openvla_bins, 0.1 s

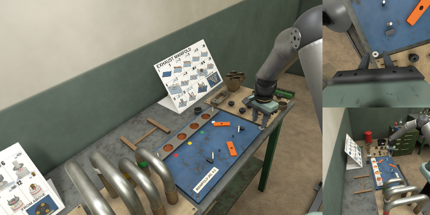R 435 63 874, 16 80 58, -46 -46 76, 38. Base. Camera 675, -16 -80 -58

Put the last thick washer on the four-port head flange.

131 131 131 128 128 128 89 128 128 128
